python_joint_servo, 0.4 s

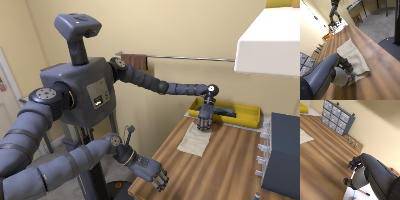R joints 66 64 -88 134 26 -63 84, 462 -178 215, 13 17 -98, 99 4 13, 34, tips 15 23 124, 21 71 125, 4 71 125, -12 72 121, -28 74 109. L joints 45 38 -30 62 88 -97 -84, 544 299 149, -8 -6 -100, 7 100 -7, 9, tips 16 -38 122, 21 -61 125, 4 -62 124, -13 -61 121, -28 -63 109. Torso joints 757. Base. Camera 670 -590 768, -40 81 -44, 91 41 -8
right.servo_j([1.157, 1.122, -1.538, 2.342, 0.454, -1.100, 1.472])
right.gripper.move(0.034)
right.move_thumb(0.015, 0.023, 0.124)
right.move_index(0.021, 0.071, 0.125)
right.move_middle(0.004, 0.071, 0.125)
right.move_ring(-0.012, 0.072, 0.121)
right.move_little(-0.028, 0.074, 0.109)
left.servo_j([0.785, 0.661, -0.525, 1.085, 1.542, -1.698, -1.474])
left.gripper.move(0.009)
left.move_thumb(0.016, -0.038, 0.122)
left.move_index(0.021, -0.061, 0.125)
left.move_middle(0.004, -0.062, 0.124)
left.move_ring(-0.013, -0.061, 0.121)
left.move_little(-0.028, -0.063, 0.109)
torso.move(0.757)
base.move(0.000, 0.000, 0.000)

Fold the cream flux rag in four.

right.servo_j([1.158, 1.119, -1.538, 2.340, 0.456, -1.102, 1.472])
left.servo_j([0.781, 0.656, -0.521, 1.080, 1.547, -1.694, -1.481])
left.gripper.move(0.016)
left.move_thumb(0.015, -0.031, 0.125)
left.move_middle(0.004, -0.061, 0.126)
left.move_ring(-0.013, -0.063, 0.122)
left.move_little(-0.028, -0.064, 0.109)
